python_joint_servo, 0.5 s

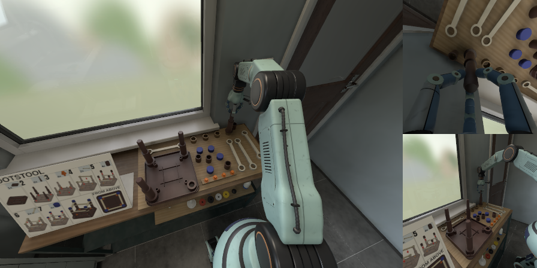R joints 17 46 61 1 68 -108, 610 -187 206, 0 0 -100, -2 100 0, 23, tips 0 -18 147, 18 10 146, -17 10 147. Torso joints 313. Base. Camera 44 187 743, 63 -19 -75, -29 -96 0
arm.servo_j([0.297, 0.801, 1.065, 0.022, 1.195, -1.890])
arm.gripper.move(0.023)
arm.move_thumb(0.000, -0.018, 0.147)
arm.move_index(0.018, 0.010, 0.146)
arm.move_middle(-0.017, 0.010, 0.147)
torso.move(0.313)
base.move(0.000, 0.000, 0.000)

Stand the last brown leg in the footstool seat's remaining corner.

arm.servo_j([0.291, 0.748, 1.069, 0.020, 1.243, -1.883])
arm.gripper.move(0.005)
arm.move_thumb(0.000, -0.005, 0.141)
arm.move_index(0.004, 0.002, 0.139)
arm.move_middle(-0.002, 0.001, 0.138)
